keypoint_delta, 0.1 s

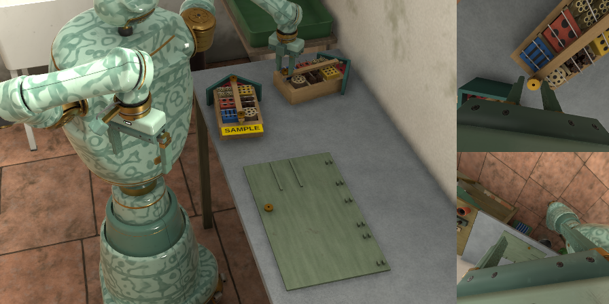R -189 806 886, 0 100 1, -87 0 49, 110. L 172 1156 1708, 0 100 0, 85 0 -53, 35. Base. Camera 1262, -1 67 74, 100 2 0

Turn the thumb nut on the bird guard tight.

R500500500 L500500500509500522493500478 B500500500
